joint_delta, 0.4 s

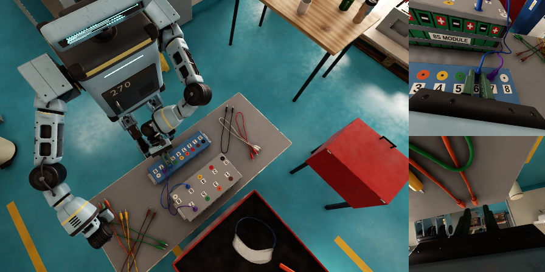R joints 67 44 -83 50 88 -109 7, 360 -460 38, -71 2 -71, -3 -100 0, 28. L joints 86 -7 -131 100 -164 84 -51, 400 -70 65, 82 -14 -56, -17 -99 0, 11. Torso joints 513. Base. Camera 734 -132 1149, -29 26 -92, 63 77 2

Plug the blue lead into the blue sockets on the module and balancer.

R485474499452491519475472 L501501503504506497498515 B500500500
